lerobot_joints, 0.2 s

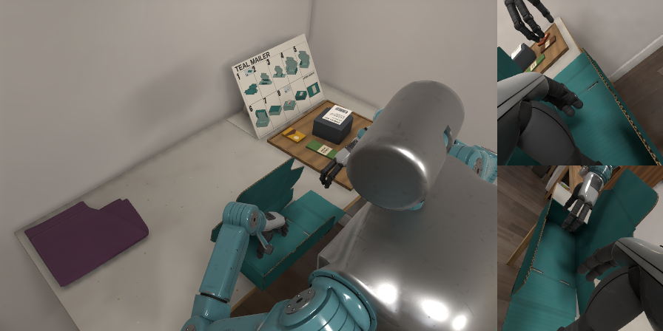R joints -15 58 21 124 96 -73 -48, 331 -311 967, 6 12 -99, 39 91 14, 84, tips 15 -3 124, 21 96 125, 4 96 125. L joints 42 19 -56 111 58 -77 -20, 357 -26 912, -1 -2 -100, -5 100 -2, 84, tips 15 3 124, 21 -96 125, 4 -96 125. Torso joints 344. Base. Camera -54 513 1818, 50 -54 -67, -73 -68 0
{"right_j1.pos": -14.9, "right_j2.pos": 57.6, "right_j3.pos": 20.8, "right_j4.pos": 124.0, "right_j5.pos": 95.8, "right_j6.pos": -73.1, "right_j7.pos": -48.5, "right_grip.pos": 88, "right_thumb_x.pos": 15.2, "right_thumb_y.pos": -3.0, "right_thumb_z.pos": 124.4, "right_index_x.pos": 21.3, "right_index_y.pos": 96.5, "right_index_z.pos": 125.2, "right_middle_x.pos": 3.8, "right_middle_y.pos": 96.4, "right_middle_z.pos": 125.3, "left_j1.pos": 42.4, "left_j2.pos": 19.1, "left_j3.pos": -55.9, "left_j4.pos": 110.6, "left_j5.pos": 57.5, "left_j6.pos": -76.8, "left_j7.pos": -19.9, "left_grip.pos": 88, "left_thumb_x.pos": 14.6, "left_thumb_y.pos": 3.1, "left_thumb_z.pos": 124.5, "left_index_x.pos": 21.4, "left_index_y.pos": -96.1, "left_index_z.pos": 125.5, "left_middle_x.pos": 3.8, "left_middle_y.pos": -96.0, "left_middle_z.pos": 125.5, "t1.pos": 344.4, "forward.pos": 0.0, "left.pos": 0.0, "turn_left.pos": 0.0}

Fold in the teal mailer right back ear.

{"right_j1.pos": -14.9, "right_j2.pos": 57.6, "right_j3.pos": 20.8, "right_j4.pos": 124.2, "right_j5.pos": 95.8, "right_j6.pos": -73.1, "right_j7.pos": -48.4, "right_grip.pos": 88, "right_thumb_x.pos": 15.1, "right_thumb_y.pos": -2.9, "right_thumb_z.pos": 124.4, "right_index_x.pos": 21.4, "right_index_y.pos": 96.5, "right_index_z.pos": 125.2, "right_middle_x.pos": 3.8, "right_middle_y.pos": 96.5, "right_middle_z.pos": 125.3, "left_j1.pos": 40.5, "left_j2.pos": 18.3, "left_j3.pos": -59.2, "left_j4.pos": 106.8, "left_j5.pos": 58.6, "left_j6.pos": -73.6, "left_j7.pos": -28.1, "left_grip.pos": 88, "left_thumb_x.pos": 14.7, "left_thumb_y.pos": 3.0, "left_thumb_z.pos": 124.5, "left_index_x.pos": 21.3, "left_index_y.pos": -96.3, "left_index_z.pos": 125.5, "left_middle_x.pos": 3.9, "left_middle_y.pos": -96.2, "left_middle_z.pos": 125.5, "t1.pos": 344.4, "forward.pos": 0.0, "left.pos": -0.1, "turn_left.pos": 0.0}
